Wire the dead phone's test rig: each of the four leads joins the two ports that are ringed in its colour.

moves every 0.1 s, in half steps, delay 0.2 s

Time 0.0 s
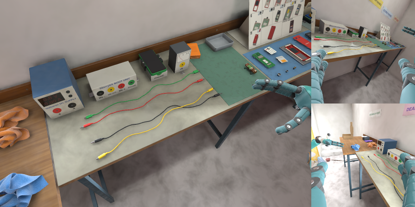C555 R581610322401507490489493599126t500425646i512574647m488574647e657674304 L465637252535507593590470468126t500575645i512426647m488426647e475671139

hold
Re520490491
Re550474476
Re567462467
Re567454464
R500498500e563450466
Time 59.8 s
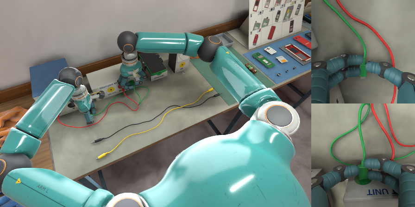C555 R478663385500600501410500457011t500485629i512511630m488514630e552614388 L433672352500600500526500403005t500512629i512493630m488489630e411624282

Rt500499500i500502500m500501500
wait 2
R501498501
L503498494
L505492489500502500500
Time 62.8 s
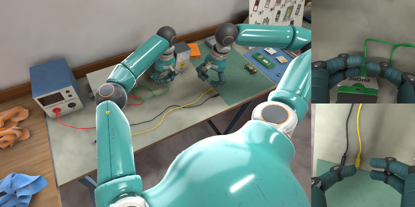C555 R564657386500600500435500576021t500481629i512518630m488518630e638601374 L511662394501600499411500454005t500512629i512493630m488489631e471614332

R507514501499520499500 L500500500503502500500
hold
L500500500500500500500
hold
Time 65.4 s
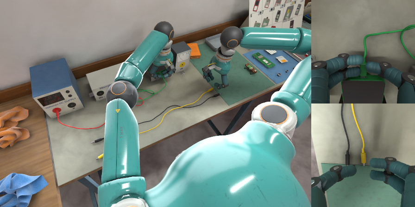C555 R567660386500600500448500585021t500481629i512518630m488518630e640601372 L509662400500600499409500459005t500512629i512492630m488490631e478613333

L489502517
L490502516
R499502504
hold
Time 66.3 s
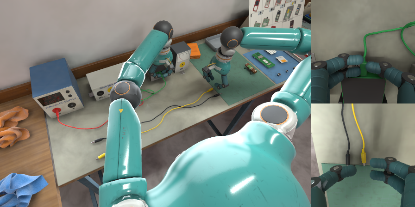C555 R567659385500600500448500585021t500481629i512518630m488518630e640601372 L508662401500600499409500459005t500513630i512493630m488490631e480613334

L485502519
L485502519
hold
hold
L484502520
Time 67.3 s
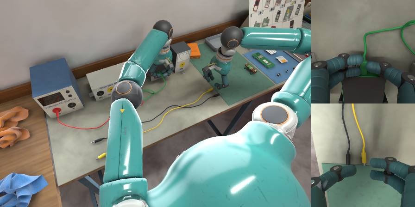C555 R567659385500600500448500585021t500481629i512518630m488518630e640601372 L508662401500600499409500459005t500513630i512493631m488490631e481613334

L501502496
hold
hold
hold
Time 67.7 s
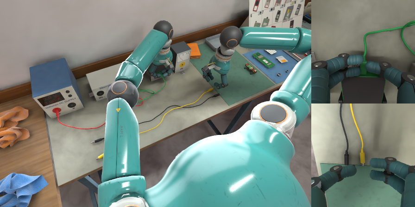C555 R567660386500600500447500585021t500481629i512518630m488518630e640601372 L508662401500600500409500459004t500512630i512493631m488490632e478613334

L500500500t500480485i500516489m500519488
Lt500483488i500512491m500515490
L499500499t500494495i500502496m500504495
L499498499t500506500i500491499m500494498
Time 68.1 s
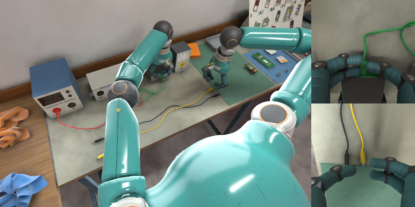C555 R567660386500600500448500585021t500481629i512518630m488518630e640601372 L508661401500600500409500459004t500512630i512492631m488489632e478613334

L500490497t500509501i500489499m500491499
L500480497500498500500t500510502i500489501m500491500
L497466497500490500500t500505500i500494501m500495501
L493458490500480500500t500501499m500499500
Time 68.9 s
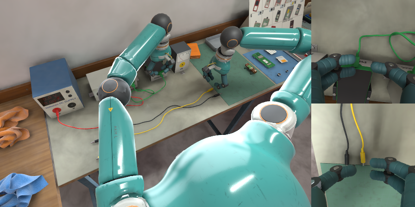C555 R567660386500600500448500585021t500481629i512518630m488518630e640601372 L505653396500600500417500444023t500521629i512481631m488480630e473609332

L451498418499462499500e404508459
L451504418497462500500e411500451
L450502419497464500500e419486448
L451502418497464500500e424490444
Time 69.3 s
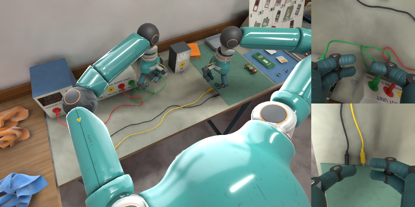C555 R567660386500600500448500585021t500481629i512518630m488518630e640600372 L494652378500600501436501423023t500521629i512481631m488481630e449610324

Re501498499 L451504418497462500500e429498441
L451500421499462499500e435498438
L450502419499464499500e437498432
L451506418497464500500e440496427
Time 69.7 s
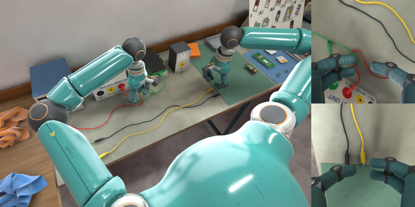C555 R567659386500600500448500585021t500481629i512518630m488518630e640601371 L482652359500600501463501407023t500521629i512480631m488481630e429608309

L451500421497464500500e447492425
L450504419497462500500
L451504421499462499500
L451502421499464499500
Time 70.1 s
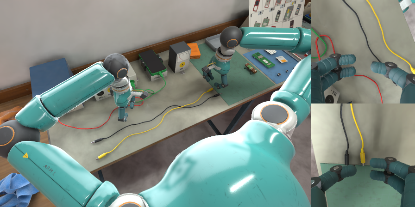C555 R567660386500600500448500585021t500481629i512518630m488518630e640600371 L473653343500600500486500401023t500521629i512480631m488481630e419607296

L450504419499464501500
L451504421499464501500
L454506423499464499500
L457508429499464499500
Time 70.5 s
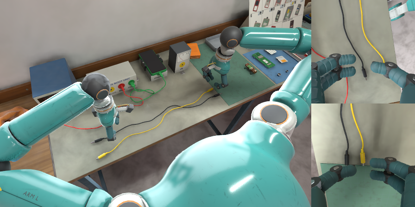C555 R567660386500600500448500585021t500481629i512518630m488518630e640600371 L462654325500600501514501401023t500521629i512480631m488481630e410606276

L465510441499464501500
L472514454499464501500
L482516472497468500500
L490516488499474499500
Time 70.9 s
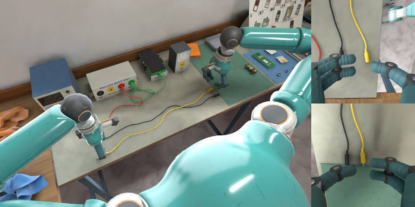C555 R567660386500600500448500585021t500481629i512518630m488518630e640600371 L453656310500600501544501410023t500521629i512480631m488481630e407604251

L496512496500486500500
hold
hold
hold
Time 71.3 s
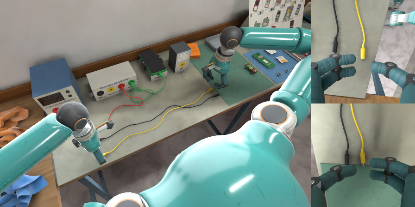C555 R567660386500600500448500585021t500481629i512518630m488518630e640600371 L452659308500600500554500416023t500521629i512480631m488481630e408604248

R500508500t500499500i500501500m500501500 L501508501500500500500
R497516500 L503518503500498500500
R496528499 L506530503500496500500
R494536500 L507538504500496500500
R497540500 L506544503500496500500
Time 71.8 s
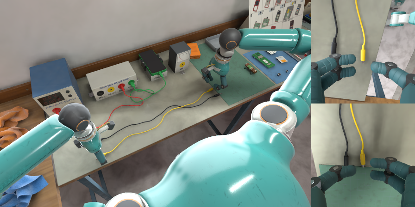C555 R566663386500600500448500585022t500480629i512519630m488519630e640601372 L453663308500600500556500417023t500521629i512480631m488481630e407605249

R499538499 L503544500
R499530499 L500532500
R499520501 L501520501
R497510506 L500512500
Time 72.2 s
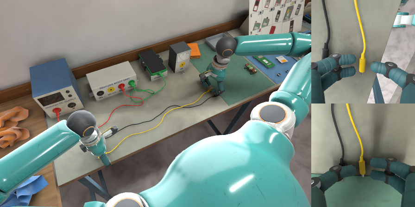C555 R566670386500600500447500585022t500480629i512519630m488519630e639603373 L453671309500600500557500418023t500521629i512480631m488481630e407609251

R496504510 L500506500
R493502510
R493504510
R495506509
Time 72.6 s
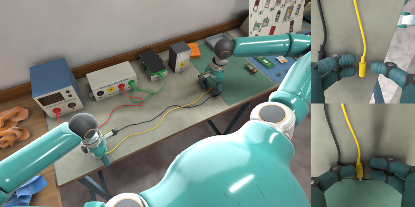C555 R565672387500600499448501585022t500480629i512519630m488519630e638604375 L453673309500600500557500418023t500521629i512481631m488481630e406610251

R497508506t500500501
R499508501
R500510500
Rt500499501 Li500501500
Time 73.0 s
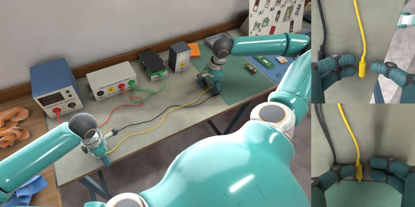C555 R564673389500600499447501585022t500480629i512519630m488519630e637604376 L453673309500600500557500418023t500521629i512481631m488481630e406610251

hold
Rt500499501
Rm500500501 Li500499500
Li500499500
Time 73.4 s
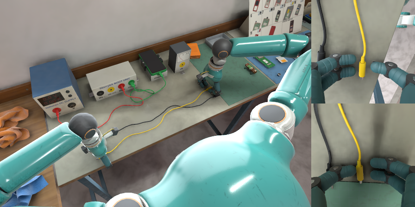C555 R564674389500600500447500585022t500480629i512519630m488519630e637605376 L453673309500600500557500418023t500521629i512481630m488481630e406610251

L500502500
L500504500
L500504500
L500504500m500500501
Rt500498501m500501501 Li500500501
Lt500499501
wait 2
Rt500504501i500495501m500495501 Lt500495501i500505501m500504501
R503502500m500495500 L500504500t500496500i500505500
Rt500504500i500495500m500495500 Lt500496500i500505500m500505500
Rt500504500i500495500m500495500 Lt500497500i500505500m500505500
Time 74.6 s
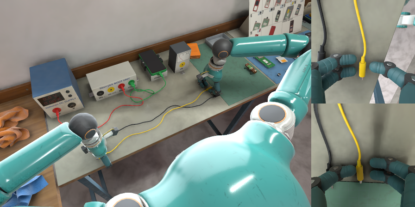C555 R564674389500600500447500585019t500481630i512517631m488517631e637605376 L453673309500600500557500418018t500518630i512483631m488483630e406610251

Ri500495500m500495500 Li500505500m500505500
Rt500503500i500495500m500495500 Lt500497500i500505500m500504500
Rt500503500i500495500m500495500 Lt500497500i500505500m500504500
Rt500499500i500495500m500501500 Lt500501500i500505500m500502500
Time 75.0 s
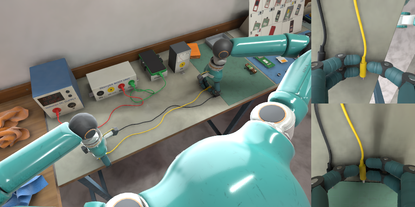C555 R564674389500600500447500585008t500486629i512511631m488511631e637605375 L453673309500600500557500418008t500514629i512490630m488489630e406610251

Rt500499500i500499500m500499500 Lt500498498i500502499m500502499
Rt500507496i500495497m500494497 Lt500489494i500508495m500508496
Rt500515491i500490493m500488493 Lt500482489i500513492m500513492
Rt500519487i500486490m500485490 Lt500482488i500514491m500515492
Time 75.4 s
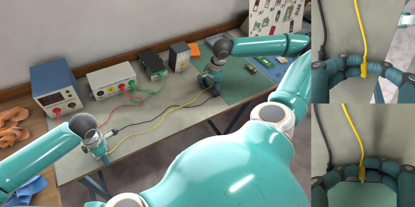C555 R564674389500600500447500585007t500485629i512508631m488510630e637605375 L453673309500600500557500418006t500514629i512492630m488490630e406610251

Rt500518488i500485491m500484491 Lt500483488i500515491
hold
Lm500515491
Ri500485491 Lt500483488
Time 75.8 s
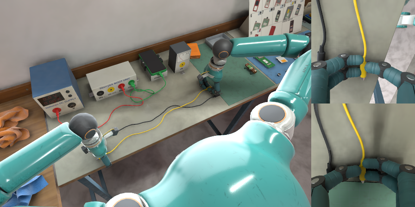C555 R564674389500600500447500585002t500489628i512507629m488509630e637605375 L453673309500600500557500418002t500511628i512493629m488491630e406610251

Rt500518488m500484490
hold
R500500500500496500500 L500500500500502500500
R500494500500484500500 L500492500500514500500
R500486500500472500500 L499480501500530500500
R497474503500460500500 L500468511500544500500
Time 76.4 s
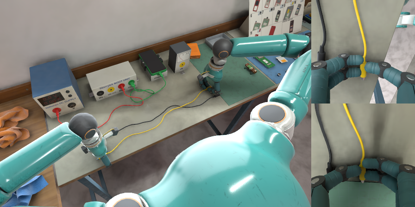C555 R564673389500600500443500582002t500489629i512507630m488509630e637605375 L453672309500600500553500415002t500511628i512493629m488491630e406610251

R494466506500450500500 L501460525500552500500
R483460515500446500500 L504458548499556499500
R472458521500448500500 L507460568500556497500
R461460529500448500500 L511468585501554499500
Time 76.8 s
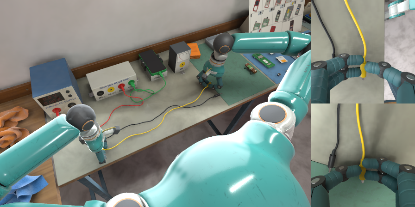C555 R563666390500600499419501558002t500489629i512507630m488509630e636604376 L454664314500600500519499402002t500511628i512493629m488491630e407609257

R454468534500448500500 L512476592501554501500e515506594
R449484539500448500500 L512486594501556501500e522504593
R447498541500446500500 L511494596501556499500
R451510539500446500500e450516530 L511502596501554499500
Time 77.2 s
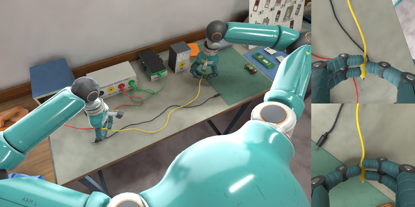C555 R555660396500600499404501527002t500489629i512507630m488509630e629606382 L456659331501600499483499401002t500511628i512493629m488491630e408611272

R457516536501448501500e452512524 L512508594503554500500
R465518533501448501500 L511512590503556500500
R475516529500448500500 L506516583501556501500
R485508522500454500500 L502516571501556501500
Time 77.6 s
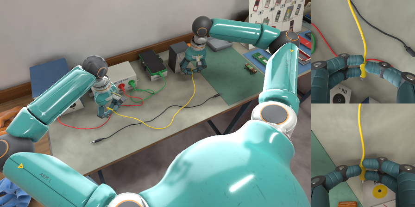C555 R545662405501600498401500488002t500489629i512507630m488509630e618609388 L458659352502600499445500416002t500511628i512493629m488491630e415613290

R490502516501464501500 L499514557503554500500
R496500507501480501500 L495508540503548500500
L494504527501538499500
R500500500 L495500514501522499500
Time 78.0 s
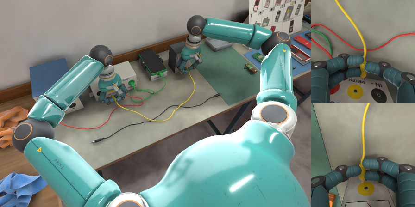C555 R541664409501600498410500457002t500489629i512507630m488509630e613612391 L458663367501600498414500448002t500511628i512493629m488491630e423617304

hold
hold
hold
R499500501 L499500501
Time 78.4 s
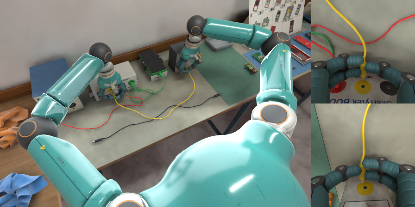C555 R541664409501600498410500457002t500489629i512507630m488509630e613612391 L458662369502600498410501457002t500511628i512493629m488491630e424617305

R494500503500498500500 L496500504500502500500
R493500504 L496500507
R493500504500498500500 L496500507500502500500
R496500504500498500500 L496500507501504501500
R497500506500498500500 L496500507
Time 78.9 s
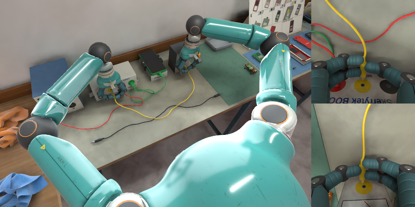C555 R541664410501600498410500456002t500489629i512507630m488509630e612612391 L457662370502600498409501458002t500511628i512493629m488491630e424617305

R496500507500498500500 L496500510500502500500
R495500509 L496500510
R495500509 L495500509
R497500509 L495500509
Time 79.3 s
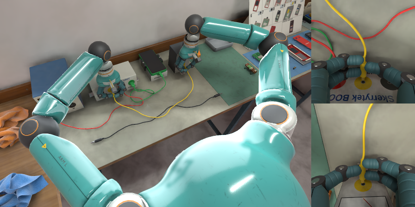C555 R540664411501600498411500455002t500489629i512507630m488509630e611612391 L456663371501600498408500460002t500511628i512493629m488491630e425617306

R497500509 L496500510
R495500511 L496500510
R495500514 L493500513
R492500517 L493500516
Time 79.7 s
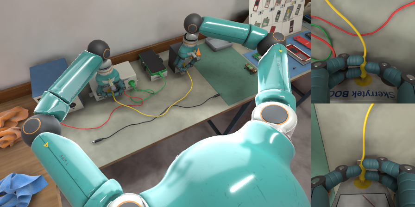C555 R539664412501600498411500455002t500489629i512507630m488509630e609613392 L455662373501600498408500460002t500511628i512493629m488491630e426617307

R492500517 L492500517
R491500519 L491500519
R491500521 L491500521
R489500523 L491500521
